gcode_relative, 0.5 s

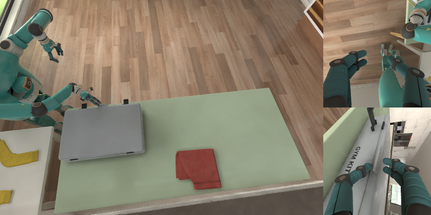R 603 -4 125, 87 -40 -29, 26 -13 96, 26, tips 0 -22 145, 12 21 146, -12 21 147. L 337 232 362, 0 1 -100, 0 -100 -1, 47, tips 0 33 146, 12 -32 147, -12 -32 147. Base. Camera 1138 -510 1269, -3 41 -91, 100 9 0

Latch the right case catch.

T1 G91 G1 X-36.9 Y26.0 Z18.8 A0.2 B0.2 C0.1 S33.6
T1 M100 (thumb) 0.0 -3.0 0.0
T1 M100 (index) 0.0 2.2 0.1
T1 M100 (middle) 0.0 3.7 0.1
T2 G91 G1 X0.0 Y0.0 Z0.0 A0.0 B0.0 C0.0 S47.4
